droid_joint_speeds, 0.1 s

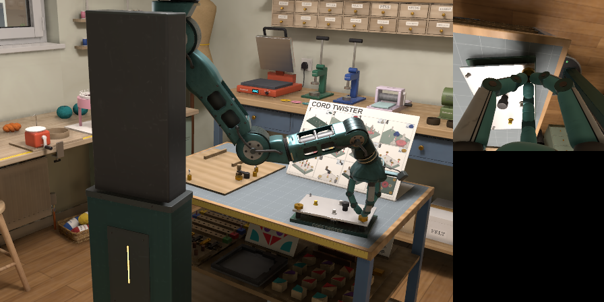R joints 71 30 78 23 -75 145, 287 -474 77, -1 1 -100, -82 58 1, 6, tips 0 -11 153, 10 6 153, -9 5 153. Torso joints 767. Base. Camera -1104 -643 651, 88 37 -29, 40 -92 2

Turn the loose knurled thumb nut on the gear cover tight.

[0.13, 0.48, -0.91, 0.79, -0.97, -2.15, 0.96, 0.000, 0.000, 0.000, 0.000, 0.000, 0.000, 0.000, 0.000, 0.000, 0.001, 0.000, 0.000, 0.00]
